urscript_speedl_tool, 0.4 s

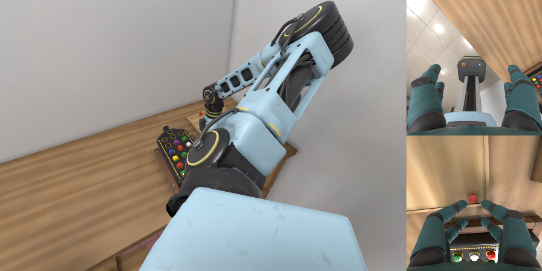R 30 522 500, -5 100 -2, 41 0 -91, 24, tips 18 -20 131, 19 20 131, -19 20 131, -19 -20 131. L -376 217 38, 0 100 0, 22 0 98, 112, tips 19 66 131, 19 -66 131, -19 -66 131, -19 66 131. Base. Head -77 44. Camera 564, 0 70 71, 100 0 0

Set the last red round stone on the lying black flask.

speedl(in_tool([0.006, -0.012, 0.045, 0.00, 0.00, 0.00]), a=5) # right
rq_move(201) # right
set_thumb([0.000, 0.000, 0.000]) # right
set_index([0.000, 0.000, 0.000]) # right
set_middle([0.000, 0.000, 0.000]) # right
set_ring([0.000, 0.000, 0.000]) # right
speedl(in_tool([0.000, 0.000, 0.000, 0.00, 0.00, 0.00]), a=5) # left
rq_move(0) # left
set_thumb([0.000, 0.000, 0.000]) # left
set_index([0.000, 0.000, 0.000]) # left
set_middle([0.000, 0.000, 0.000]) # left
set_ring([0.000, 0.000, 0.000]) # left
set_base([0.000, 0.000, 0.000])
set_head([0.00, 0.00])
